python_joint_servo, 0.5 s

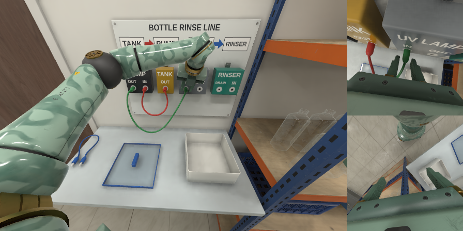R joints 138 42 -82 115 -96 135 -148, 309 -161 1273, 0 0 -100, 0 100 0, 110. L joints 117 27 -98 73 -144 113 29, 648 246 1178, 42 35 -84, 43 -89 -15, 29. Torso joints 335. Base. Head 29 34. Camera 145 42 1389, 72 40 -57, 48 -88 0
right.servo_j([2.403, 0.725, -1.428, 2.010, -1.673, 2.350, -2.576])
right.gripper.move(0.110)
left.servo_j([2.041, 0.472, -1.703, 1.270, -2.513, 1.980, 0.502])
left.gripper.move(0.029)
torso.move(0.335)
base.move(0.000, 0.000, 0.000)
head.move(0.500, 0.601)

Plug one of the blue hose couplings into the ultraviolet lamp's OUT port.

left.servo_j([2.217, 0.648, -1.671, 1.575, -2.479, 2.255, 0.757])
head.move(0.497, 0.601)
